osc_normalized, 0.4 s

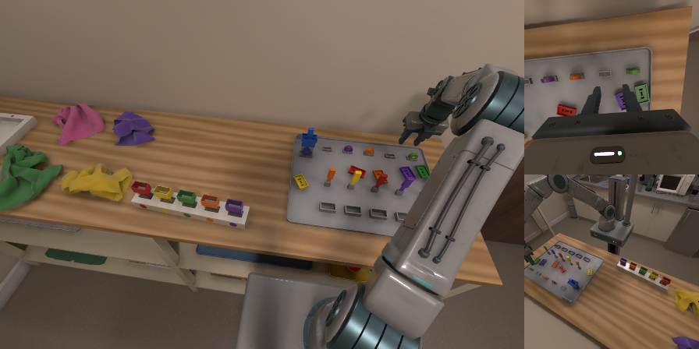R 675 -252 973, 19 0 -98, -2 -100 -1, 39. Base. Camera -2 161 1573, 60 9 -79, 15 -99 0

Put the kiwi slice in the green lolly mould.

[0.133, -0.339, -0.176, 0.000, 0.000, 0.000, 0.29, 0.000, 0.000, 0.000]
